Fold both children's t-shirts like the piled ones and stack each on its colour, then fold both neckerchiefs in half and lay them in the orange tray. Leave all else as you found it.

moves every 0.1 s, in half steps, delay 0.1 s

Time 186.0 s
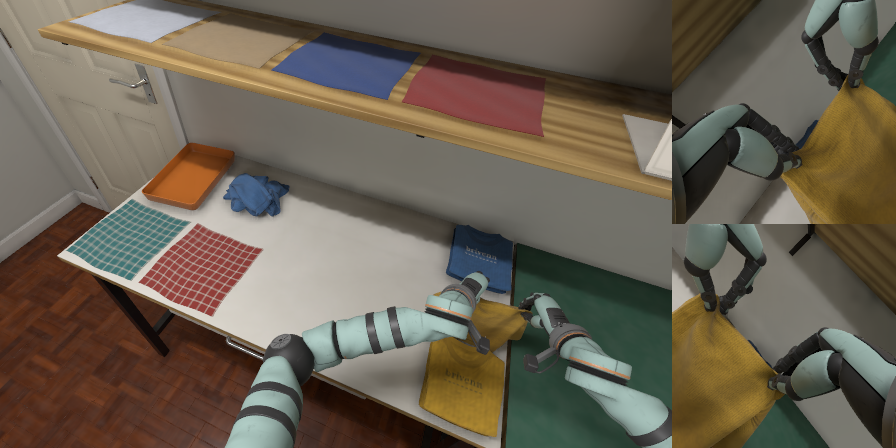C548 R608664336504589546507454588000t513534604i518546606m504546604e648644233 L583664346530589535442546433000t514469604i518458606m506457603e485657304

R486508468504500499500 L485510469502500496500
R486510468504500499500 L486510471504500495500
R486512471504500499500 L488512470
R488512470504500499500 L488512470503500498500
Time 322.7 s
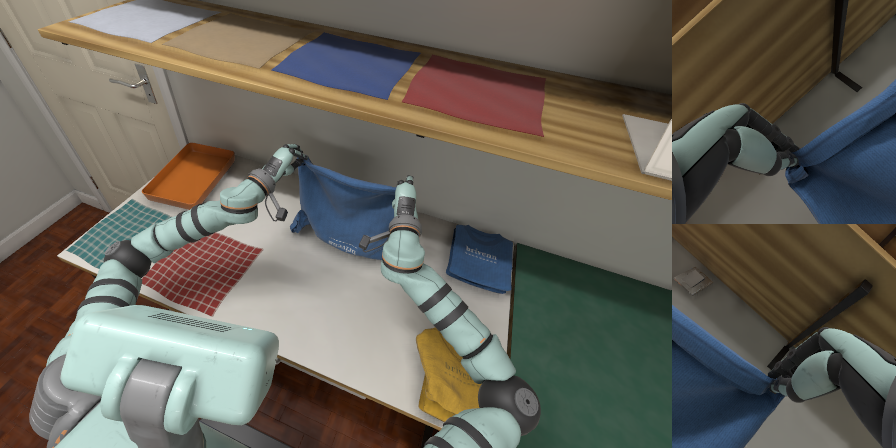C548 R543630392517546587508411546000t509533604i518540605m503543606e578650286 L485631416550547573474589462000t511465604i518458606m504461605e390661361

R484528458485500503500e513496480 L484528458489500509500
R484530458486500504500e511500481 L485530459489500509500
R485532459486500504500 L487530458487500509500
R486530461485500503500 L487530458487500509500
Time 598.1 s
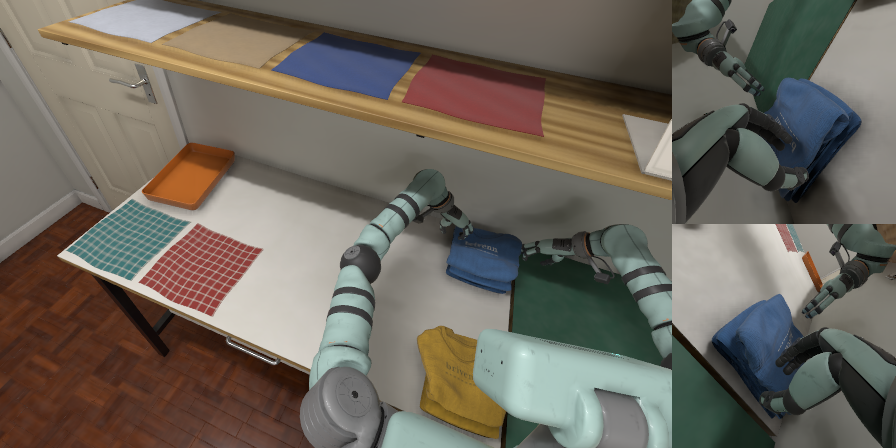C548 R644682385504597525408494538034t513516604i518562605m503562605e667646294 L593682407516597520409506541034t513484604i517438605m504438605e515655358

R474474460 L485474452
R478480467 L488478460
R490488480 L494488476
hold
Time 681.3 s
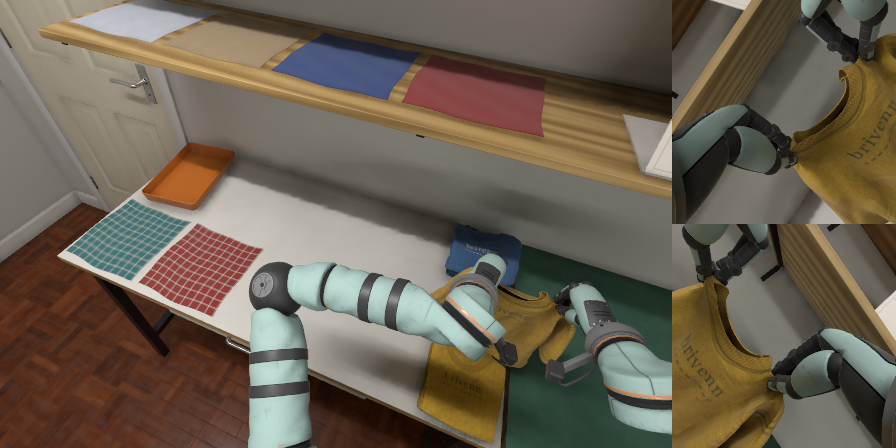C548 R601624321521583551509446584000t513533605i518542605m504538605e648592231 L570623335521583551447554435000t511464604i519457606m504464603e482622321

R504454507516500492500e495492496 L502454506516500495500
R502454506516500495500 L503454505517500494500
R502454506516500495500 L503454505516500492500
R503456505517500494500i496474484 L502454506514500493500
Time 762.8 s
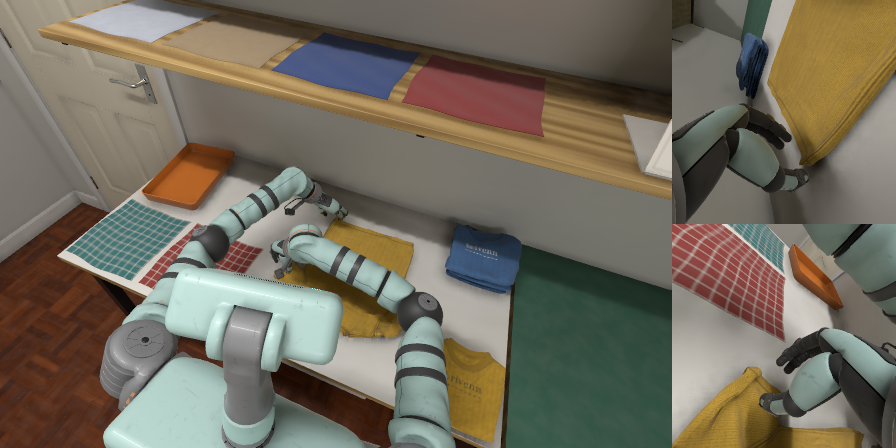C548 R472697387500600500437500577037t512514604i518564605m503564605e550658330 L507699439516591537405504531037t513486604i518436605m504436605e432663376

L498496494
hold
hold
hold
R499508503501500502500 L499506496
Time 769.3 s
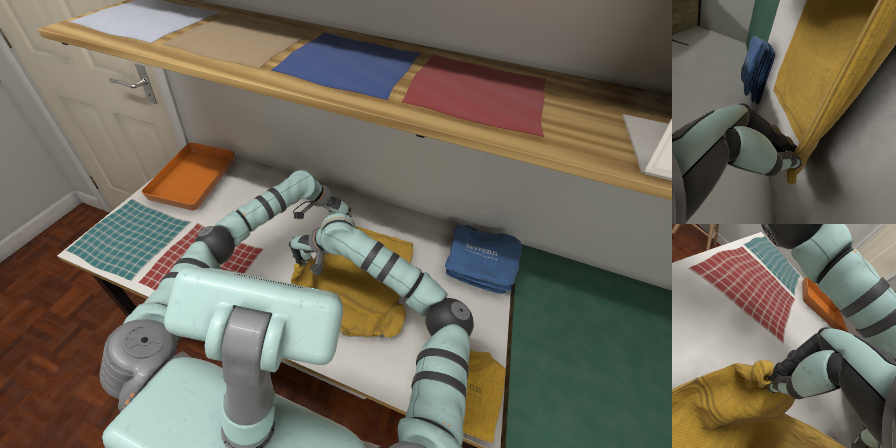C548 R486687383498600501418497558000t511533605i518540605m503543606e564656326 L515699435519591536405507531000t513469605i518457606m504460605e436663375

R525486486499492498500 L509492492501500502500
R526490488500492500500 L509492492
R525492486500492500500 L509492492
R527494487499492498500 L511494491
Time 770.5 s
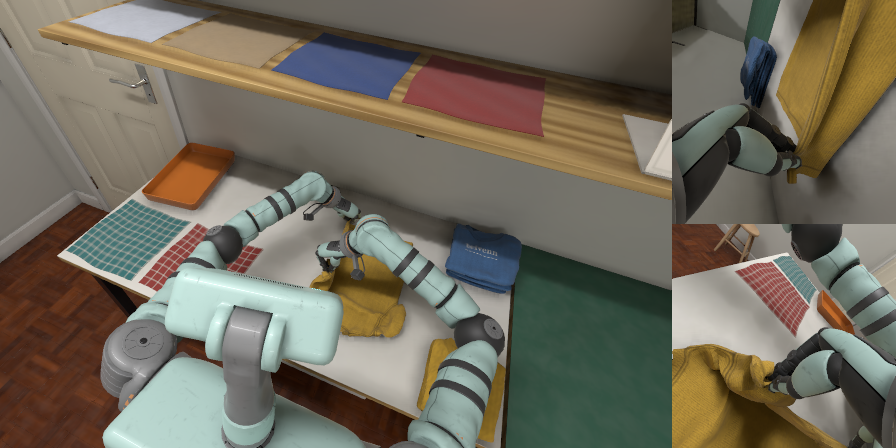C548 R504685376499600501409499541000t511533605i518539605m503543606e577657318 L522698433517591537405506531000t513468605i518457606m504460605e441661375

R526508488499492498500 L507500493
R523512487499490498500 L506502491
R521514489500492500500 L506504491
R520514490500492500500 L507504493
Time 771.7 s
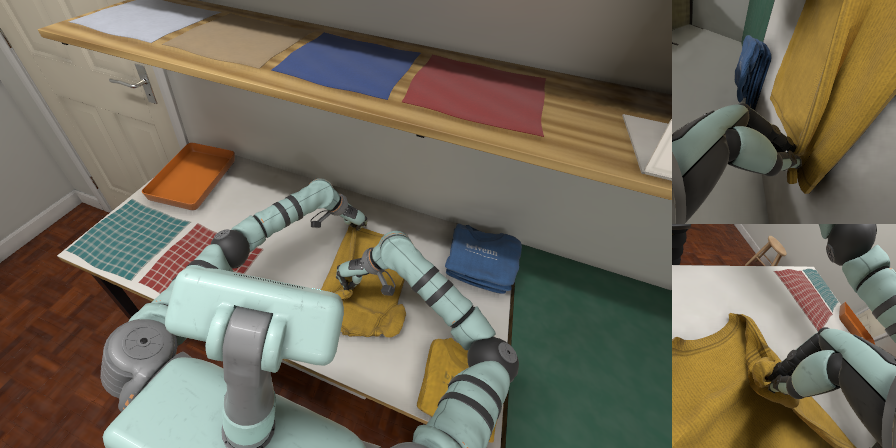C548 R517697370499600500403499523000t511533605i518539605m503543606e584665310 L527703430517591537405505531000t513468605i518457606m504460605e445663373

R508520495502492499500 L499506496
R504510495 L499502496
R501502497500498500500
hold
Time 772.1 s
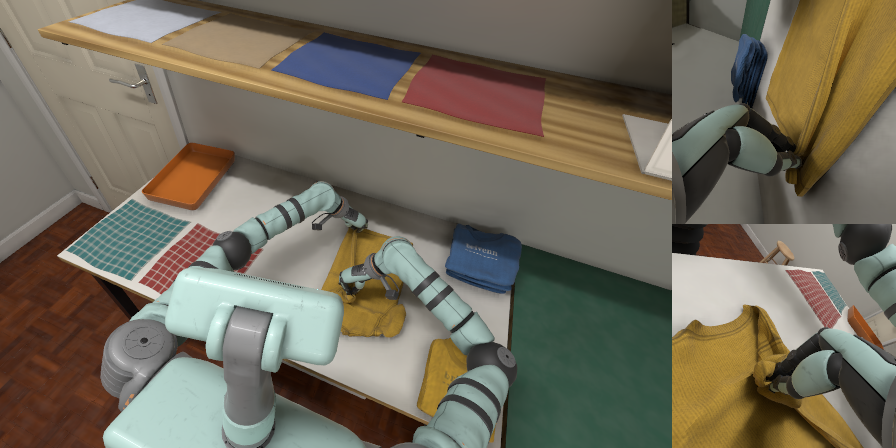C548 R519701369500600500402500518000t511533605i518539605m503543606e584668309 L527705430516591538405504531000t513468605i518457606m504460605e446664373

hold
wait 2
R498496497
hold
hold
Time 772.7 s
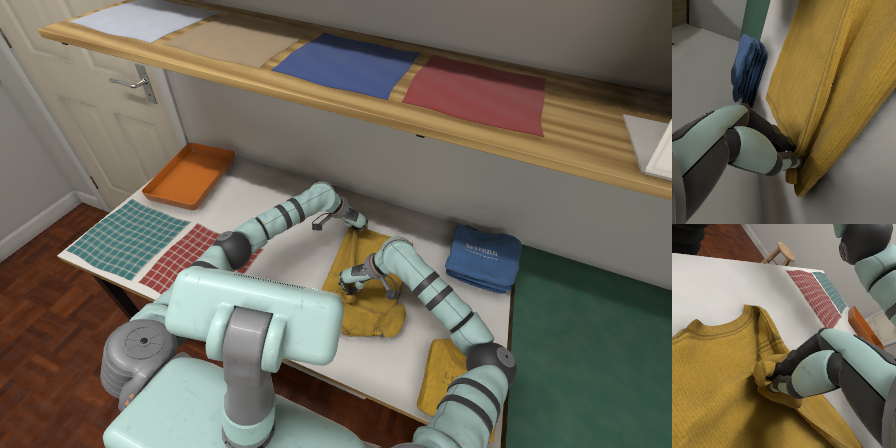C548 R519701369500600500402500518000t511533605i518539605m503543606e584668309 L527705430516591538405504531000t513468605i518457606m504460605e446664373

R499496498
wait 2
R503500493500496500500 L499498496
R508502487500492500500
R511502483500492500500 L499498496
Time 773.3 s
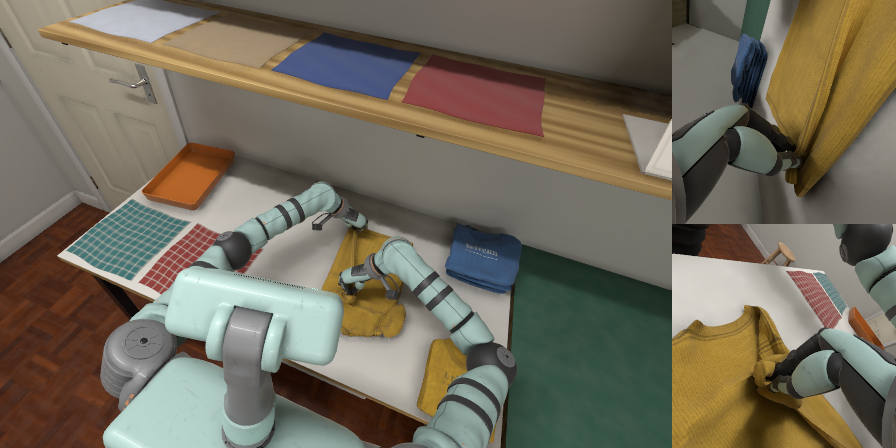C548 R519701369500600500401500517000t511533605i518539605m503543606e584668309 L528705430516591538405504531000t513468605i518457606m504460605e446664373

R511502483500492500500 L499500496
R510502486500492500500 L499500496
R510502486499492498500 L499498496
R510506489499492498500 L501500494
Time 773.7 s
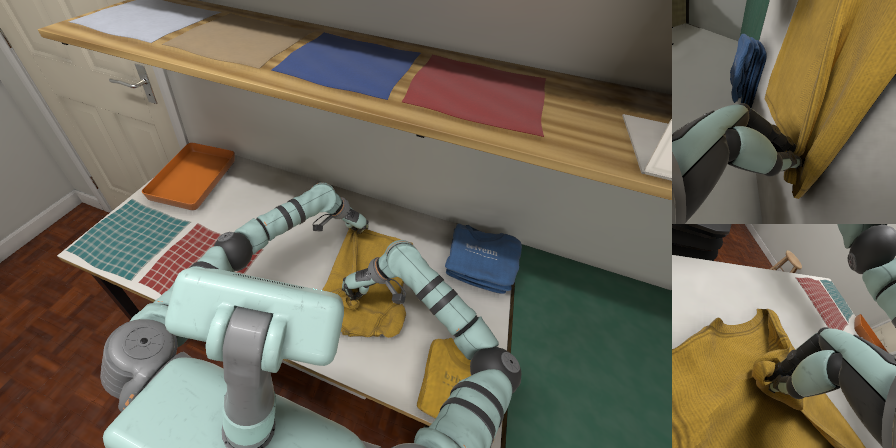C548 R522703366499600500401499510000t511533605i518539605m503543606e586669307 L528706430516591538405504531000t513468605i518457606m504461605e446664373

R506510491500494500500 L501500494
R506512491500496500500 L501500497
R506510494500496500500 L501500497
R502504496
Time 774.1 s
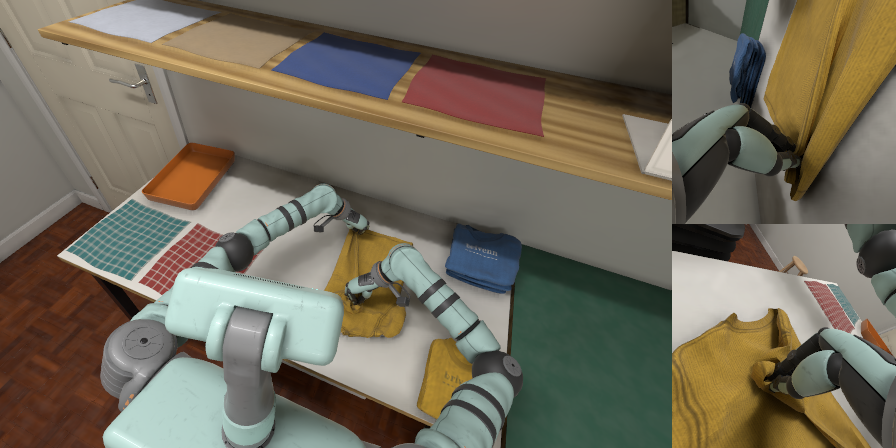C548 R524705364500600500400500506000t511533605i518539605m503543606e586670305 L529706430516591538405504531000t513468605i518457606m504461605e447665372

R501500497
hold
hold
hold
R491488501502504499500 L495494496
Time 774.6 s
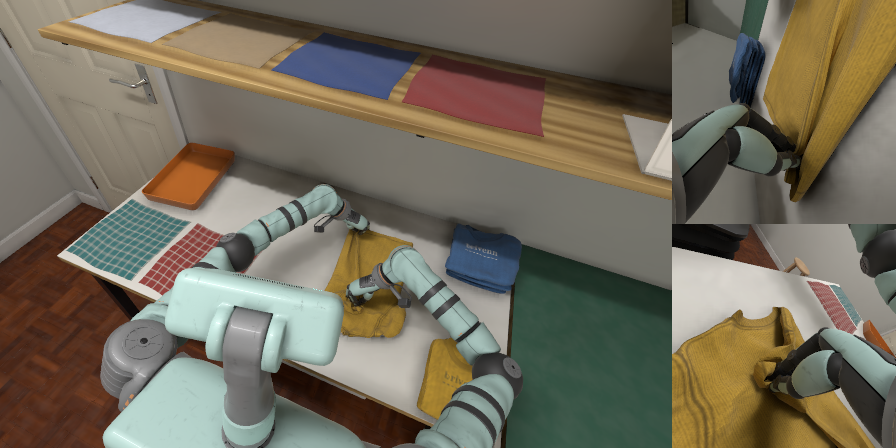C548 R524706364500600500400500505000t511533605i518539605m503543606e586671305 L529707430516591538405504531000t513468605i518457606m504461604e447665372

R484478505502506499500 L492492498
R483476506500508500500 L490490499
R482476505500510500500 L490490499
R483476506500510500500 L492490498
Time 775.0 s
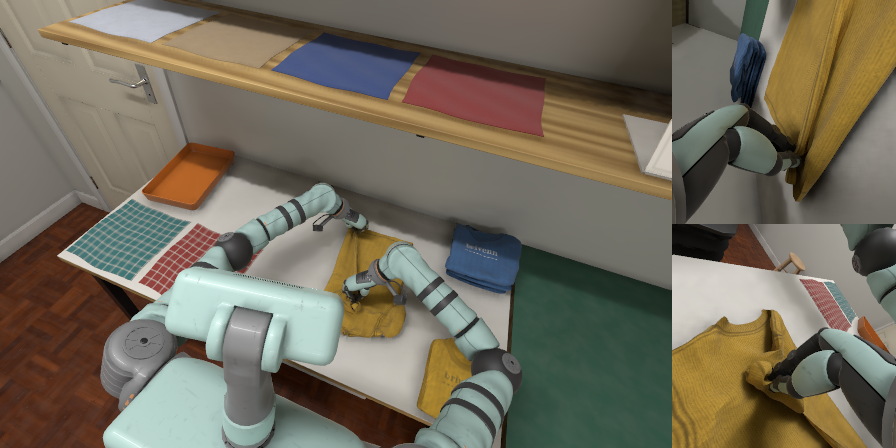C548 R521702366500600500401500511000t511533605i518539605m503543606e586668307 L527706430516591538405504531000t513468605i518457606m504461604e446665373

R483478506500508500500 L492490498
R478480507500510500500 L492492498
R475482509500512500500 L490492499
R473484510500512500500 L488490500
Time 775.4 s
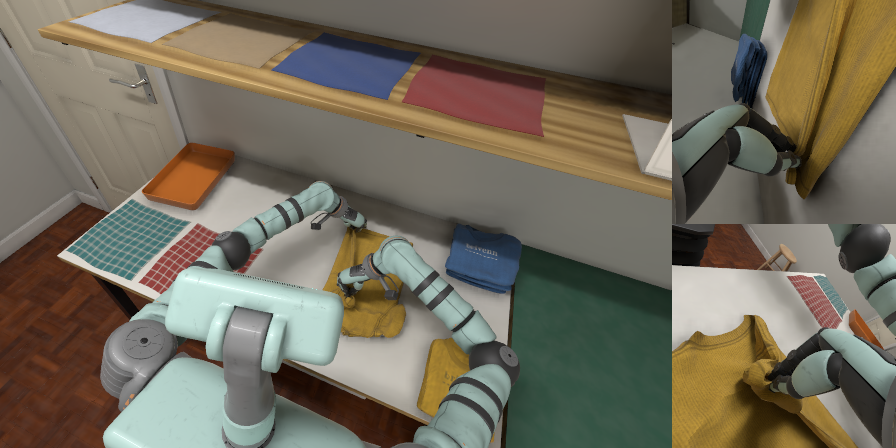C548 R517698368500600500402500519000t511533605i518539605m503543606e584666310 L526704431516591538405504531000t513468605i518457606m504461604e444664373

R472482511501512502500 L488490500
R472484511501512502500 L490492499
R473484510502512499500 L492492498
R472488509502510499500 L491494501e504490502
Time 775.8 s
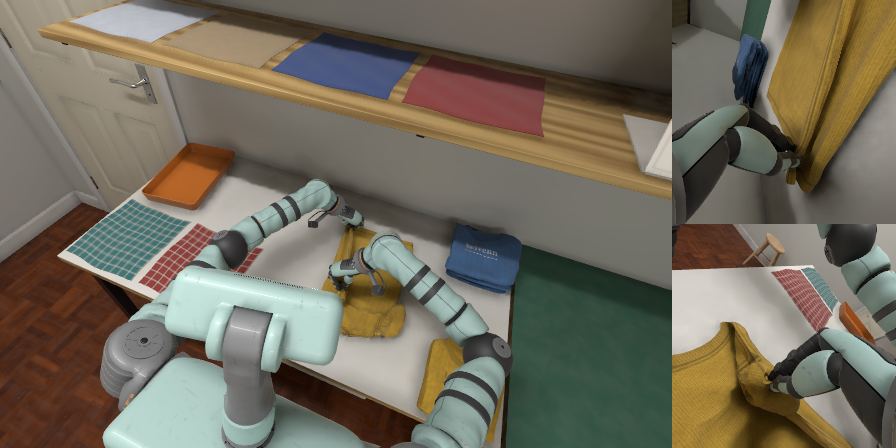C548 R511695371500600500404500527000t511533605i518539605m503543606e581665312 L524704431516591538405504531000t513468605i518457606m504461604e443664374

R471494510500508500500 L491494501e504490502
R472496511500508500500 L488494500e504498502
R471496510500510500500 L489496498
R471496510500510500500 L490496499
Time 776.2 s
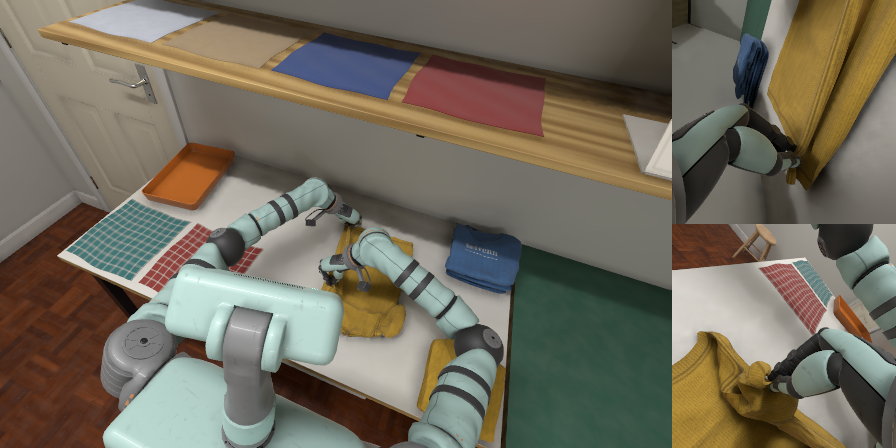C548 R505695373500600500406500534000t511533605i518539605m503543606e578663316 L522703432516591538405504531000t513468605i518457606m504461604e442663374

R472494509501508502500 L490494499
R483494504
R494496499502502499500
hold
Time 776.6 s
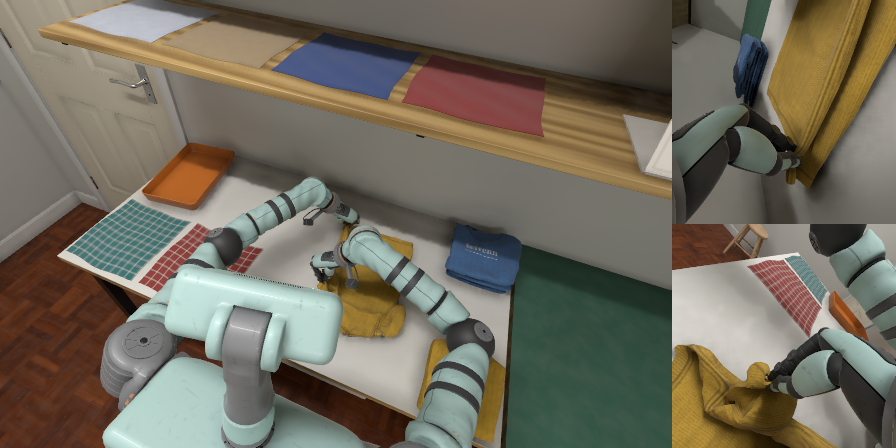C548 R500694375500600500407500538000t511533605i518539605m503543606e574663318 L521703433516591538405504531000t513468605i518457606m504461604e440663374

hold
hold
hold
R484494505500506500500 L494496499
R471492514500514500500 L488494500
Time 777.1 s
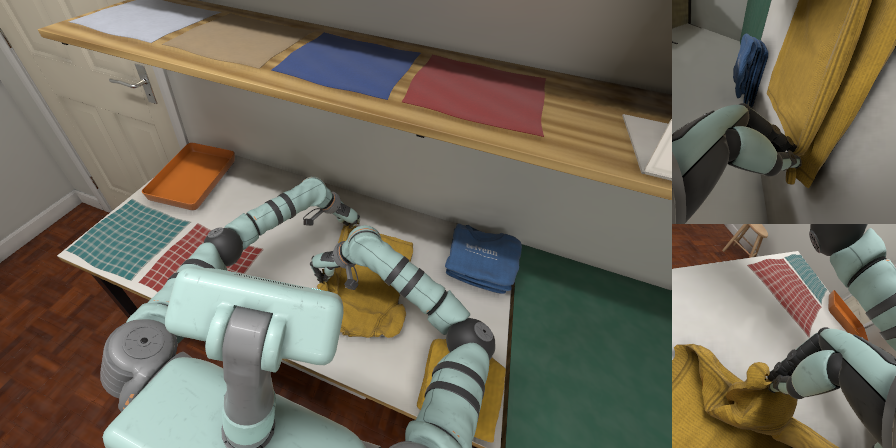C548 R500694375500600500408500539000t511533605i518539605m503543606e574662318 L521703433516591538405504531000t513468605i518457606m504461604e440663374

R465492516500516500500 L486494500
R467492515500516500500 L487496499
R467490515501514502500 L488496500
R467492515501514502500 L488494500
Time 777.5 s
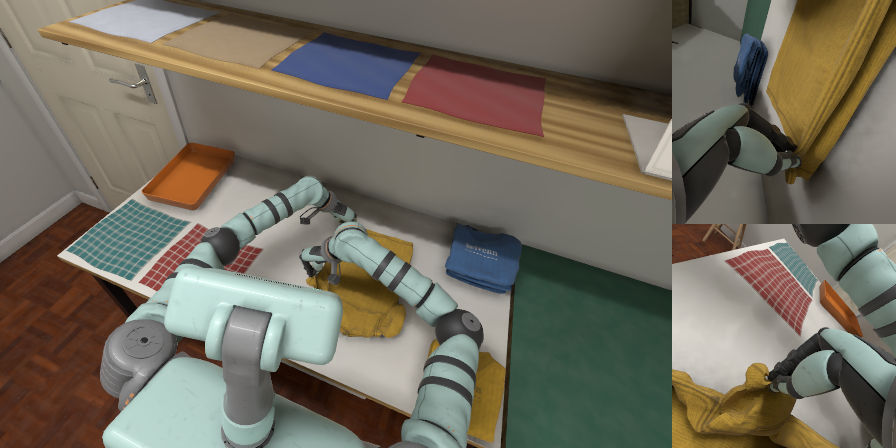C548 R492693379500600500413500550000t510533605i518539605m503543606e569660322 L518703433516591538405504531000t513468605i518457606m504461604e438663375

R467502512502516499500 L486498500
R472512511502516499500 L486502500
R472516511501516502500 L487502502
R471518510501514502500 L488502500
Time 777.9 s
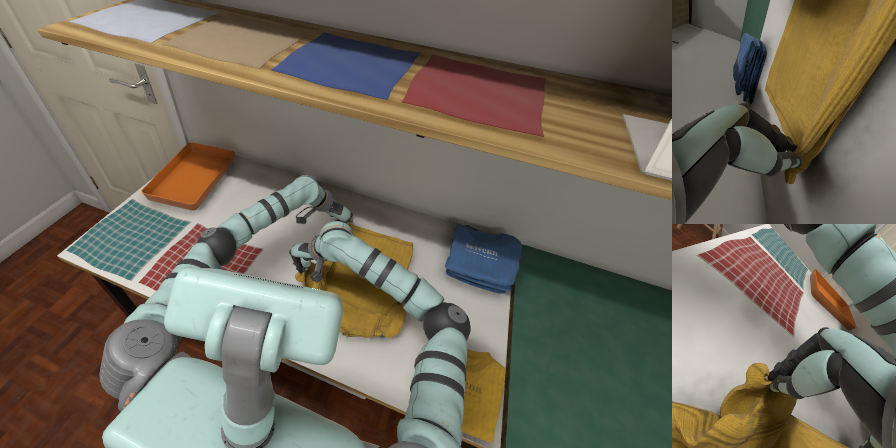C548 R485695383500600500419500559000t510533605i518539605m503543606e563659325 L516703434516591538405504531000t513468605i518457606m504461604e436664375

R473518510502514499500 L487502499
R477516508502514499500 L488500500
R496504498500506500500 L498496497
R521494489500496500500 L507494493
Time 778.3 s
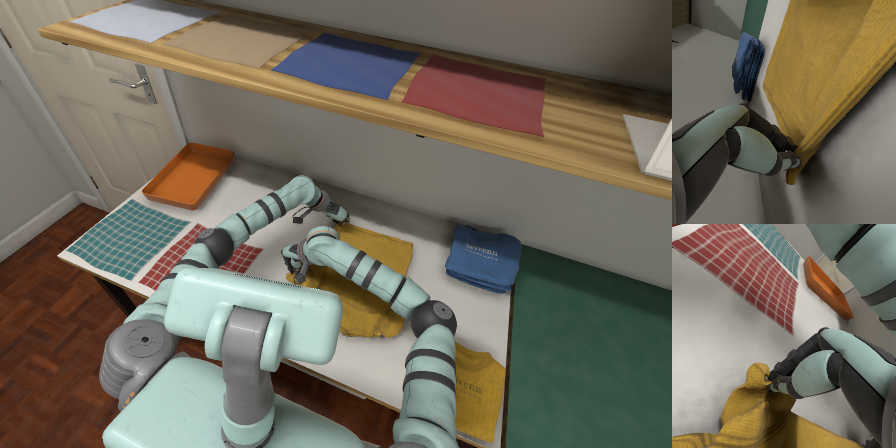C548 R480699385500600500426500567000t510533605i518539605m503543606e557661327 L513704435516591538405504531000t513468605i518457606m504461604e435665375

R532490484501490502500 L513492491
R533488481501490502500 L515492490
R533490481500492500500 L513492491
R532490484499492498500 L512492492
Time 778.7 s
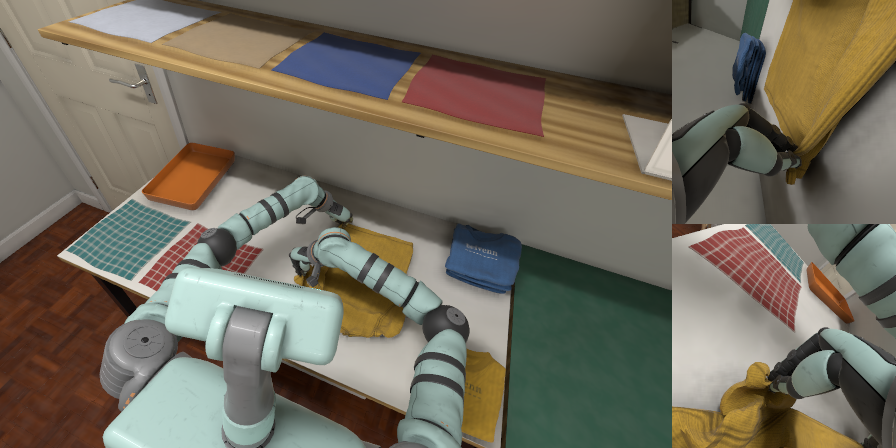C548 R486697382500600500422499562000t510533605i518539605m503543606e563661325 L516703434516591538405504531000t513468605i518457606m504461604e436664375

R531494485500490500500 L512494492
R531498482500488500500 L511496491
R533500481500488500500 L511498491
R532500484500488500500 L513498491
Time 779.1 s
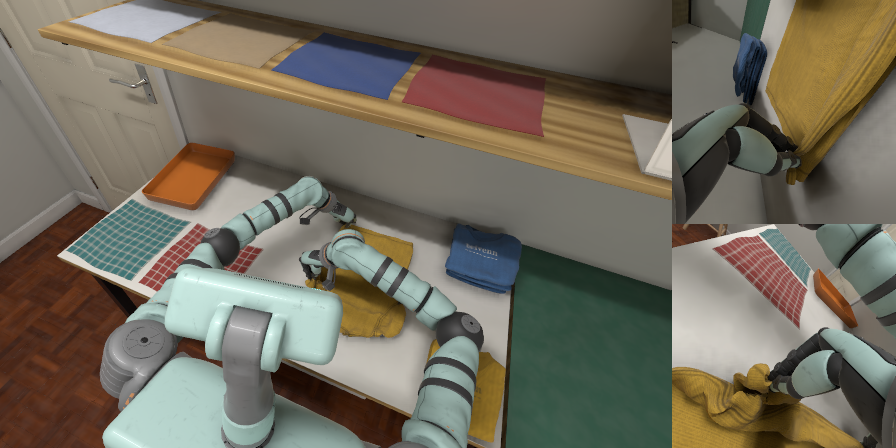C548 R493697379500600501417500556000t510533605i518539604m503543606e569662322 L519703433516591538405504531000t513468605i518457606m504461604e438664375

R532500484500488500500 L513498491
R532500484499488498500 L511498491
R530504483499490498500 L507498493
R528508484500490500500 L507500493
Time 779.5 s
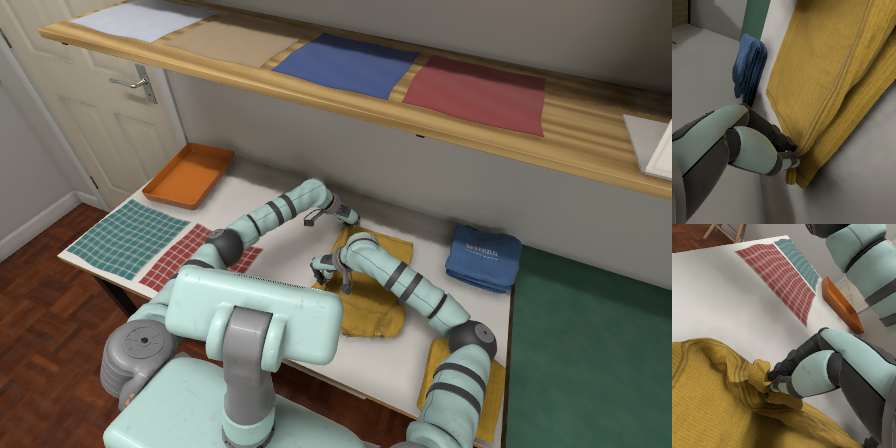C548 R501698375500600500412500548000t510533605i518539604m503543606e575663318 L522704432516591538405504531000t513468605i518457606m504461604e441664374

R528508484500490500500 L507502493
R528508484498492501500 L507500493
R528508484500492500500 L507500493
R523510485499492498500 L505500492
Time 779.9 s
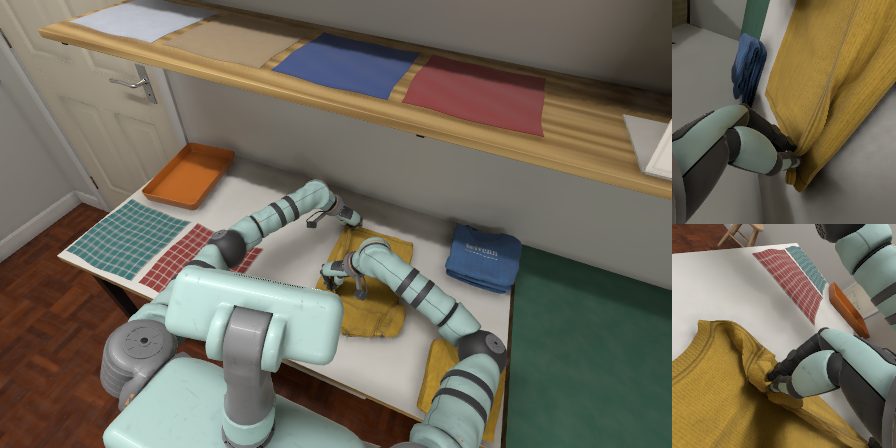C548 R507700372499600500409499542000t510533605i518539604m503543606e580665314 L524705432516591538405504531000t513468605i518457606m504461604e442664374

R515504490 L503498493
R505498497500498500500
R499498498 L498496497
hold
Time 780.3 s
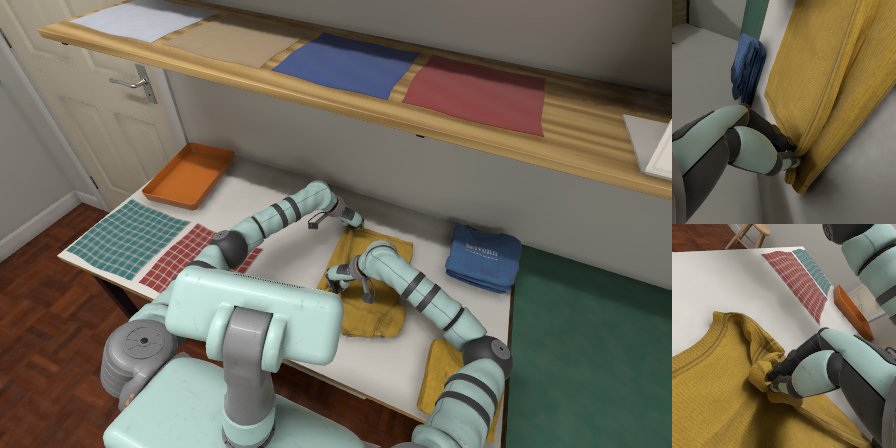C548 R510702371500600500408500538000t510533605i518539604m503543606e582666311 L525705431516591538405504531000t513468605i518457606m504461604e443664374

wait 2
R501502494 L499498496
R505508492500502500500 L501502494
R506510491500504500500 L503502493
R508508490 L503502493
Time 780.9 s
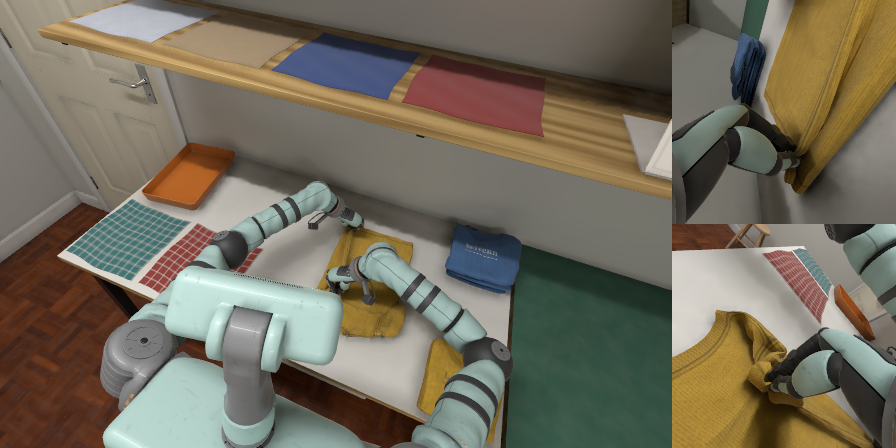C548 R511703370500600500408500539000t510533605i518539604m503543606e583668310 L525706431516591538405504531000t513468605i518457606m504461604e444665373

R507508488500502500500 L504502495
R505510490500504500500 L502502496
L499498496
hold
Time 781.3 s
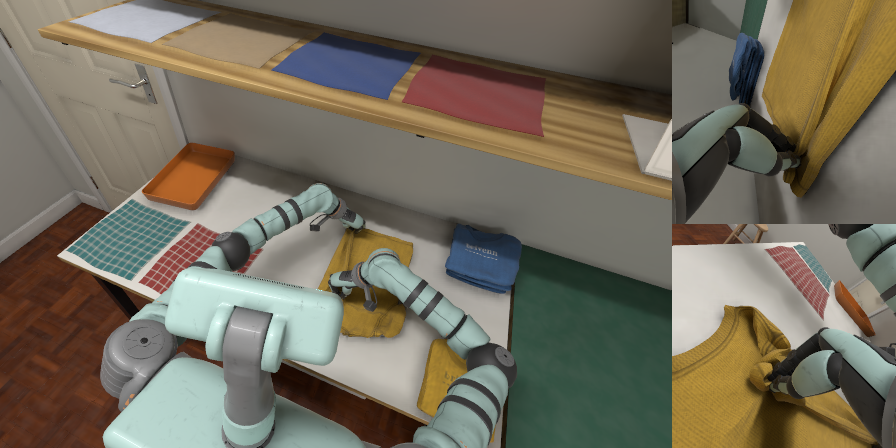C548 R512706369500600500409500541000t510533605i518539604m503543606e584669308 L526707431516591538405504531000t513468605i518457606m504461604e445665373

hold
R501498497 L501498494t506459474
R505498497t507534480i496481488m502489493 L503498493t505466480i497523487m500506495
R508498495t504510494i499501498m501504498 L506496494t501488494i499503497m500491500
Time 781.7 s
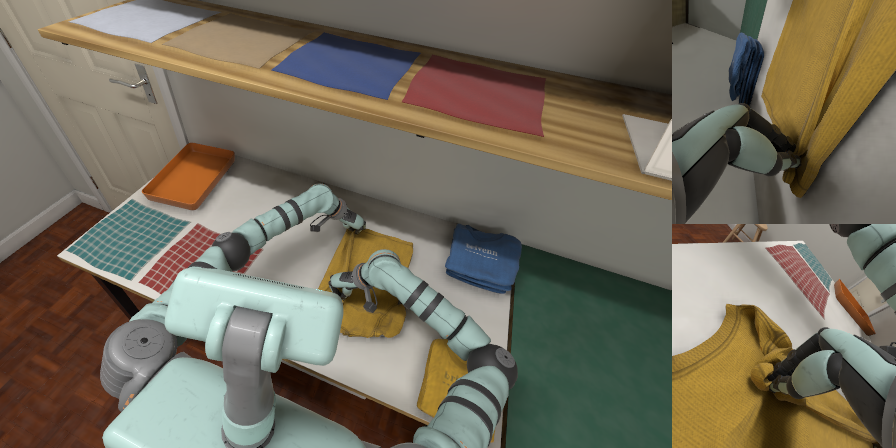C548 R513706368500600500409500542000t510533605i518539604m502543606e584669308 L526707430516591538405504531000t513468605i518457606m503461604e445665373

R508500495t503485500i500522502m500518500 L507496493t500513499i499483500m500479501
R508500495t503478500i500523501m501518500 L507498493t500520500i499480500m500477501
R507498493t503477501i499524500m502518500 L506498491t500524501i499478499m501482501
R506498494t501488500i499513499m502509500 L506496491t500512500i500489499m500491500
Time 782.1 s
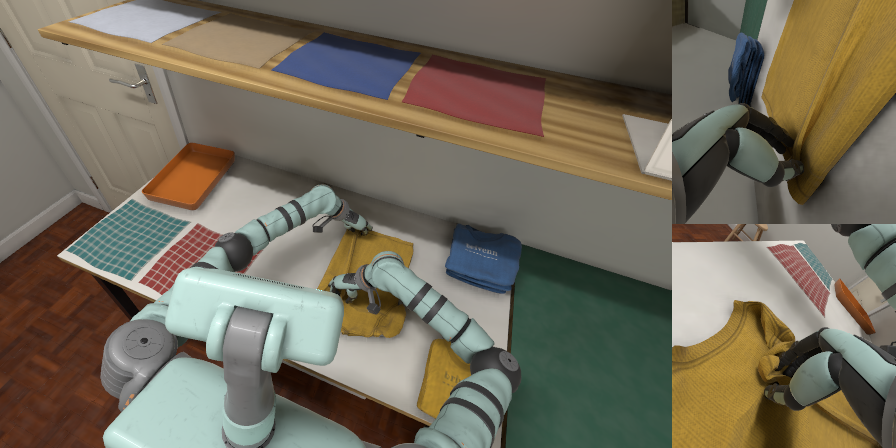C548 R514706368500600500409500542027t512519605i518559606m502560605e585669307 L528707430516591538405504531027t513480604i517440606m503440605e446665372

R507498496t500497500i499507499m501504500 L506496494t500504500i500497500m500497500
R507496496i500501500 L506496494
R508496495i500498500 L506496491t500499500
R510498493 L509496492
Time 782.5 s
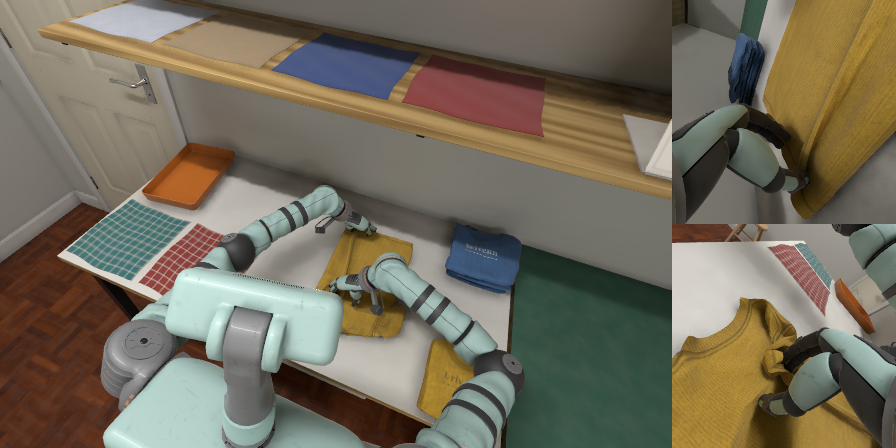C548 R516706367500600500409500542042t513513605i517568605m503566605e587669305 L530707429516591538405504531041t512488604i517434606m503434605e448665372

R513498491 L512496490
R516496492 L514496488
R516496492 L514494488
R515498490 L514494488
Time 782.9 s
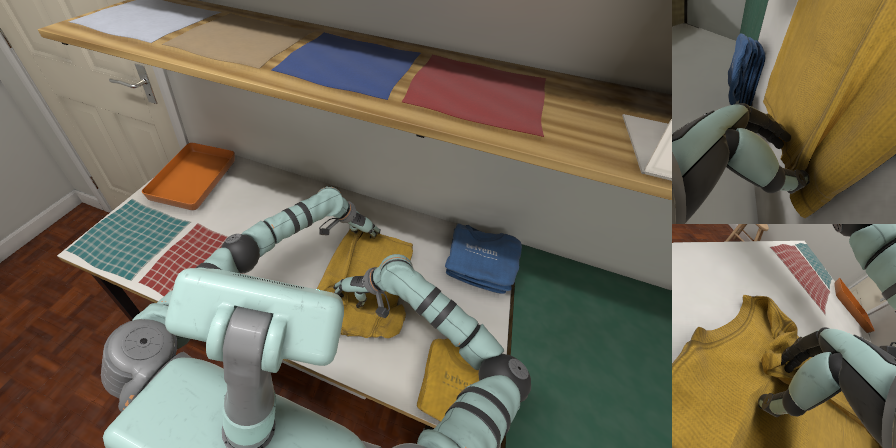C548 R520706365500600500409500542041t513513605i517566605m503566605e589669302 L534707427516591538405504531040t512487604i517434606m503434605e451664371

R517496489 L514494488
R518486491 L511486491
R514478493 L509478492
R510466493 L505466492
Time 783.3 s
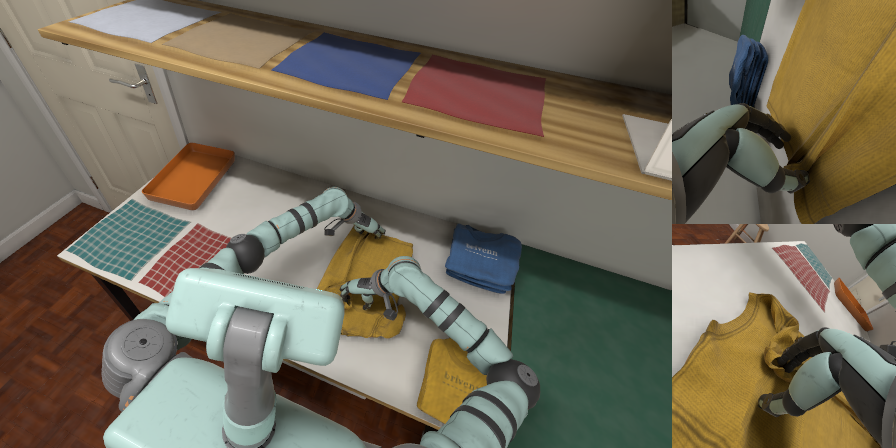C548 R524704364500600500409500542041t513513605i517566605m503566605e592667300 L537705426516591538405504531040t512487604i517434606m503434605e454663370

R508454495 L500458493500500500500
R504450495 L497456495
R502452496 L498460497
R501470497 L498474497
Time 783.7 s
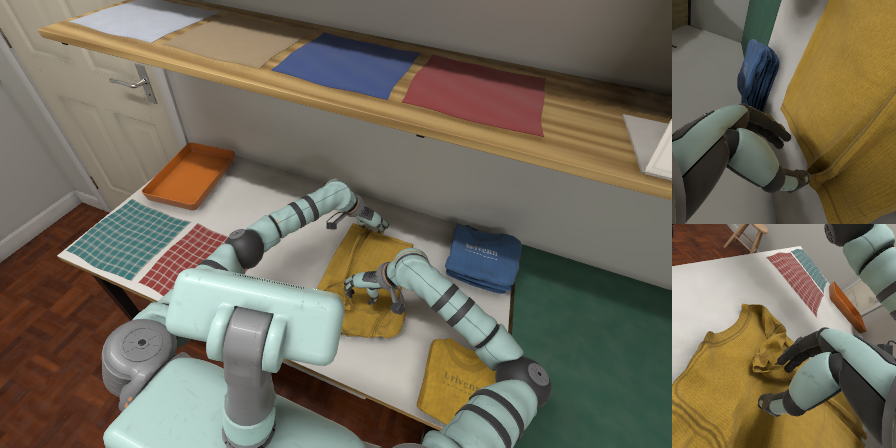C548 R525696363500600500409500542041t513513605i517566605m503566605e593662300 L538698426516591538405504531040t512487604i517434606m503434605e454660371

R499488498
hold
hold
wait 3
R479504516t500504500i500497500m500496500
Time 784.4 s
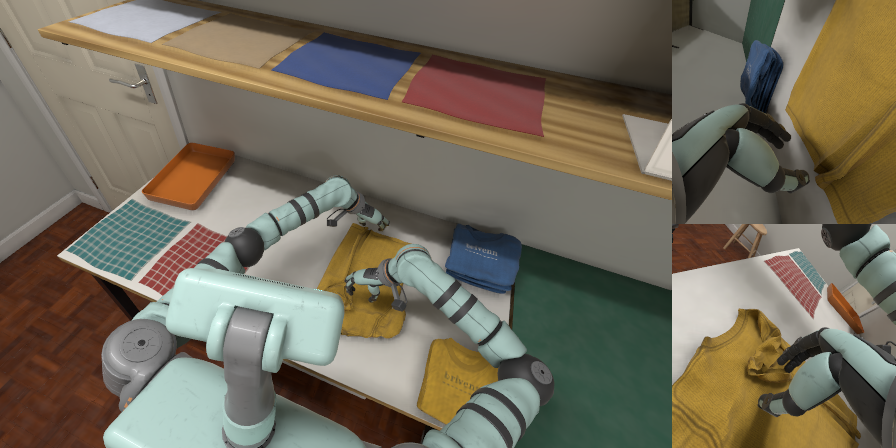C548 R526693363500600500409500542041t513513605i517566605m503566605e594660300 L538696426516591538405504531040t512487604i517434606m503434605e454658371

R459510536500498500500t500505500i500496500m500495500
R451512542500496500500t500505500i500495500m500495500
R452512541502496499500t500501500i500499500m500499500
R453510538502498499500t501510498i500495499m500497499
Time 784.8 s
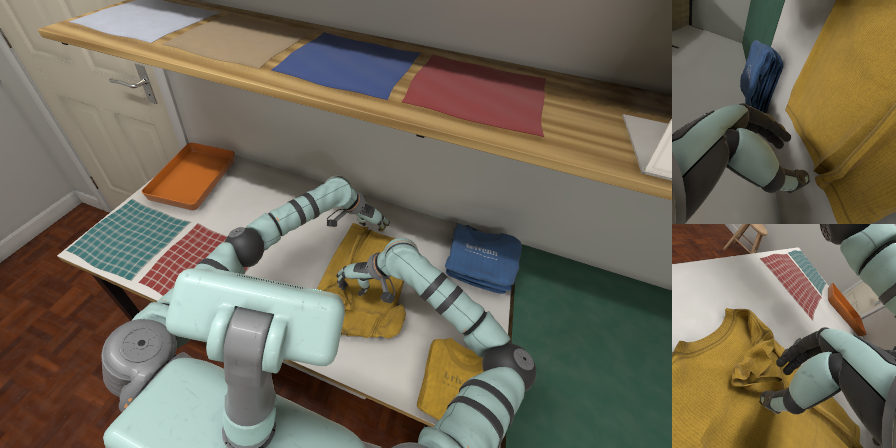C548 R519696369500600499408500540032t513517605i517562605m503561605e587662307 L538696426516591538405504531040t512487604i517434606m503434605e454658371

R456512536502498499500t500501500i500499500m500499500
R469516525t500509498i500495499m500497499
R484520513t499497501i500500501m500500501
R492522505 L497496495
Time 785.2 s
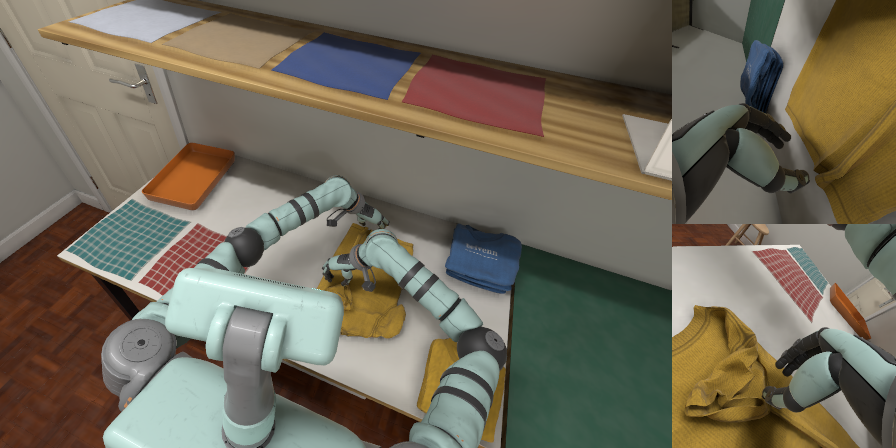C548 R510699377500600500408500538024t513522604i517559604m503559605e578664315 L538696426516591538405504531040t512487604i517434606m503434605e454658371

R491520504
R494516502
R498512497
R498510497
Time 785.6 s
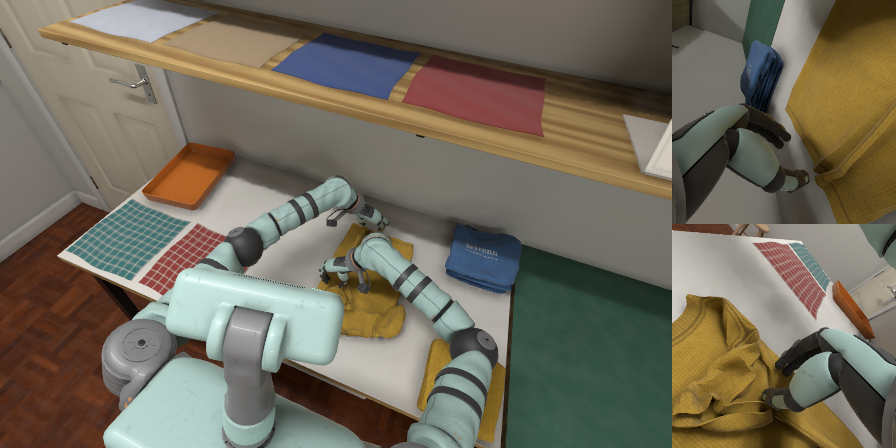C548 R508704379500600500408500538028t512520605i517559605m503560606e576667316 L537696426516591538405504531040t512487604i517434606m503434605e453658371

R499508496
R497504488
R497500481
R497498478
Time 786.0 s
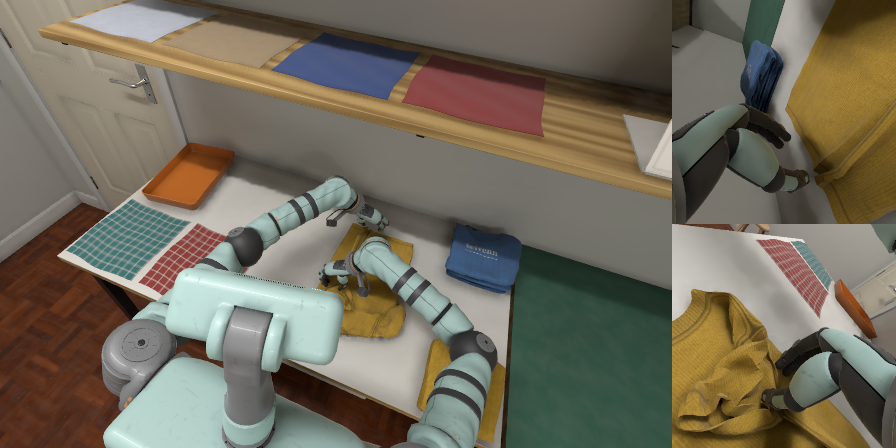C548 R508707377500600500408500538028t512519605i517559605m503560606e577669315 L537696426516591538405504531040t512487604i517434606m503434605e453658371

R496496479
R496496479
R496498479
R496498479
